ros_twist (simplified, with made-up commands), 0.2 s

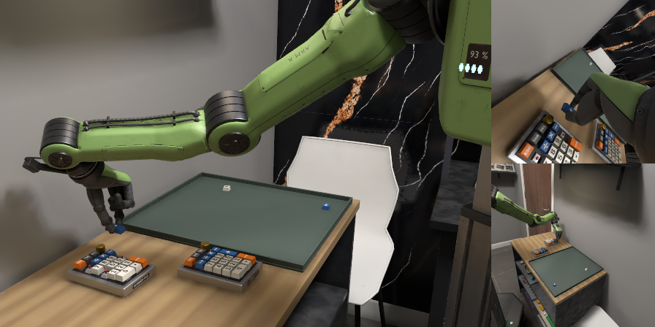R 392 -575 83, -12 11 -99, -77 -64 2, 3, tips 16 34 125, 15 60 126, 7 44 68, -10 41 60. Base. Camera 656 324 500, -51 -80 -31, -85 53 1

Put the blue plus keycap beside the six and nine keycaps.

twist: {linear: {x: 0.026, y: 0.132, z: -0.066}, angular: {x: 0.34, y: 0.14, z: -0.40}}
gripper: {position: 0.000}
thumb: {thumb_x: 0.000, thumb_y: 0.000, thumb_z: 0.000}
index: {index_x: 0.000, index_y: 0.000, index_z: 0.000}
middle: {middle_x: 0.000, middle_y: 0.000, middle_z: 0.000}
ring: {ring_x: 0.000, ring_y: 0.000, ring_z: 0.000}
cmd_vel: {linear: {x: 0.000, y: 0.000}, angular: {z: 0.00}}
